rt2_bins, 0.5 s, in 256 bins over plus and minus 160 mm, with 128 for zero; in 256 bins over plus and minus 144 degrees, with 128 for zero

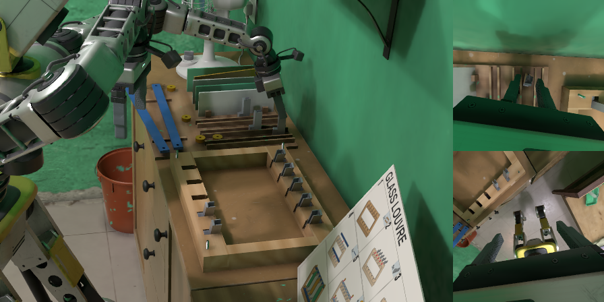R 278 -24 326, 0 0 -100, 0 -100 0, 110. L 511 564 86, 33 9 -94, 24 -97 -1, 32. Base. Camera 638 -1161 941, -13 86 -50, 98 18 5

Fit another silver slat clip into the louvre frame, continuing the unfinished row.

0 128 128 128 128 128 128 0 128 128 117 128 128 128 181 128 128 128
